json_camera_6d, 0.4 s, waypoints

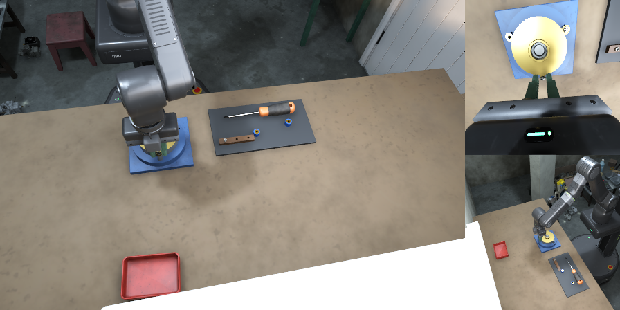R -179 -10 765, -6 47 88, 99 -11 13, 15. Base. Camera 750, 6 -47 -88
{"arm": {"position": [-0.179, -0.010, 0.765], "rotation": [-0.161, -0.875, 0.457, 0.985, -0.115, 0.128], "gripper": 0.015}, "base": [0.000, 0.000, 0.000]}

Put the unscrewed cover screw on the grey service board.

{"arm": {"position": [-0.178, -0.010, 0.765], "rotation": [0.370, -0.810, 0.455, 0.927, 0.353, -0.125], "gripper": 0.015}, "base": [0.000, 0.000, 0.000]}
